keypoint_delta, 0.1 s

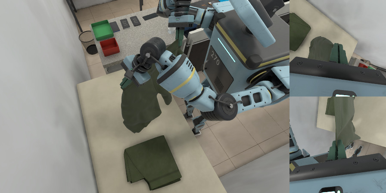R 154 529 589, 0 81 -59, -70 42 58, 4. L -104 524 347, -58 81 -10, -58 -33 74, 2. Base. Camera 1041, -3 88 48, 100 3 0

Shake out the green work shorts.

R525425476503498499497502504 L524427476497498503503502496 B500500500
